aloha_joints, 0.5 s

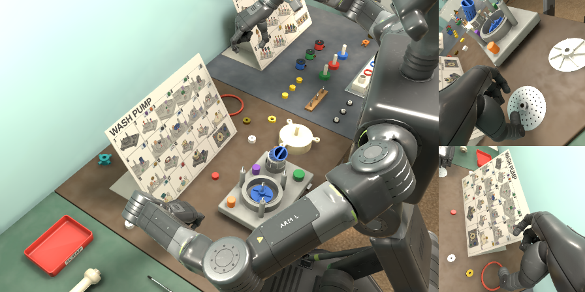R joints 55 63 -34 118 84 -80 6, 418 -248 1141, 0 1 -100, 76 65 1, 41, tips 15 8 117, 15 85 119, 6 44 74, -10 40 66, -21 39 59. L joints 58 45 -77 73 109 -78 -101, 423 241 858, 0 0 -100, 49 87 0, 21, tips 17 -22 106, 17 -72 108, 6 -44 74, -10 -40 66, -21 -39 60. Torso joints 390. Base. Camera 100 855 1927, 24 -65 -72, -94 -35 1
[1.011, 0.787, -1.343, 1.266, 1.908, -1.358, -1.770, 0.22, 0.017, -0.022, 0.106, 0.017, -0.072, 0.108, 0.006, -0.044, 0.074, -0.010, -0.040, 0.066, -0.021, -0.039, 0.060, 0.966, 1.105, -0.600, 2.064, 1.460, -1.403, 0.103, 0.43, 0.015, 0.008, 0.117, 0.015, 0.085, 0.119, 0.006, 0.044, 0.074, -0.010, 0.040, 0.066, -0.021, 0.039, 0.059, 0.390, 0.000, 0.000, 0.000]

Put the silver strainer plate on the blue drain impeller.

[0.965, 0.730, -1.347, 1.166, 1.886, -1.340, -1.837, 0.17, 0.017, -0.023, 0.106, 0.017, -0.069, 0.107, 0.006, -0.044, 0.074, -0.010, -0.040, 0.066, -0.021, -0.039, 0.060, 0.966, 1.106, -0.600, 2.065, 1.460, -1.403, 0.104, 0.43, 0.014, 0.009, 0.117, 0.015, 0.086, 0.119, 0.006, 0.044, 0.074, -0.010, 0.040, 0.065, -0.021, 0.039, 0.059, 0.390, 0.000, 0.000, 0.000]
